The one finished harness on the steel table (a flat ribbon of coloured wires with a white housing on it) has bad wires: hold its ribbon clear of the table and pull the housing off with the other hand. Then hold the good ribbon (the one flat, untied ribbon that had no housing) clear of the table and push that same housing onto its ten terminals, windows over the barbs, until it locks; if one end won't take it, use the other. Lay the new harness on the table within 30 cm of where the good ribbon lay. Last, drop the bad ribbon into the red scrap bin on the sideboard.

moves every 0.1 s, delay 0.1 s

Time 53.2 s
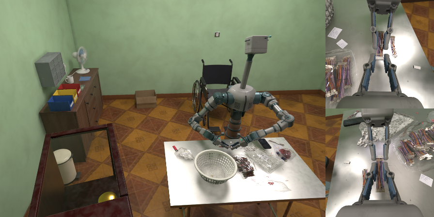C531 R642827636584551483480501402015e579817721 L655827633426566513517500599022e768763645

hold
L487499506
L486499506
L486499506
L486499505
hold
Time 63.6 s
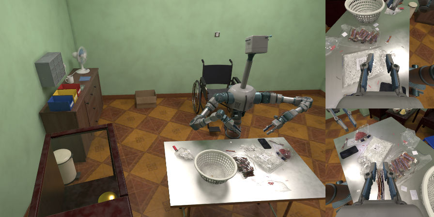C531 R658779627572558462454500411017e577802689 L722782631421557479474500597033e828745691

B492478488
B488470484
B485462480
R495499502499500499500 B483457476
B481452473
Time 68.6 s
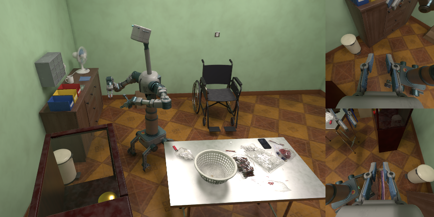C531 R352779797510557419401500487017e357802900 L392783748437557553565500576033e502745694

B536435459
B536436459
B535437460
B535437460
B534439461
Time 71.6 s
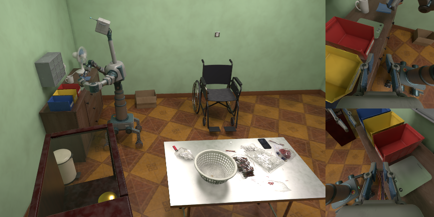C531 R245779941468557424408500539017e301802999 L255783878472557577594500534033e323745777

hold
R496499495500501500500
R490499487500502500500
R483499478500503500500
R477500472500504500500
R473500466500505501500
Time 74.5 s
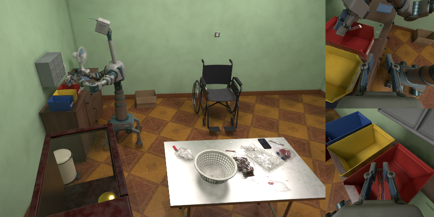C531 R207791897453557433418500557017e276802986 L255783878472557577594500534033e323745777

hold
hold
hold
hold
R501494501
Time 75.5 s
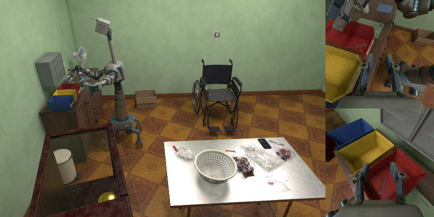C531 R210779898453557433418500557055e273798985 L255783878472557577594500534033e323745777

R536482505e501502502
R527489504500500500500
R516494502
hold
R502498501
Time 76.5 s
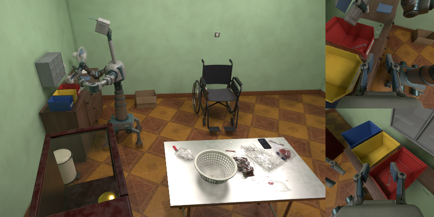C531 R224772899453557433418500557055e273797987 L255783878472557577594500534033e323745777

hold
hold
hold
hold
hold
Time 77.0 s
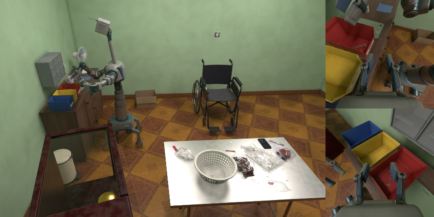C531 R224772899453557433418500557055e273797987 L255783878472557577594500534033e323745777

done
